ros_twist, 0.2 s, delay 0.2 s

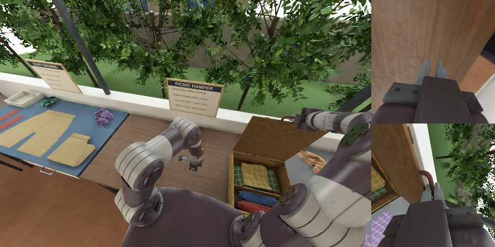R 578 -392 515, 76 2 -65, 66 0 76, 10. L 349 52 150, 0 0 -100, -100 -2 0, 20. Base. Head 15 48. Camera 18 20 958, 64 17 -74, 26 -97 0

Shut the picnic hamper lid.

right_twist: {linear: {x: -0.155, y: -0.003, z: -0.025}, angular: {x: 0.02, y: -0.04, z: 0.00}}
right_gripper: {position: 0.008}
left_twist: {linear: {x: 0.000, y: 0.000, z: 0.000}, angular: {x: 0.00, y: 0.00, z: 0.00}}
left_gripper: {position: 0.020}
cmd_vel: {linear: {x: 0.000, y: 0.000}, angular: {z: 0.00}}
head: {pan: 0.00, tilt: 0.00}
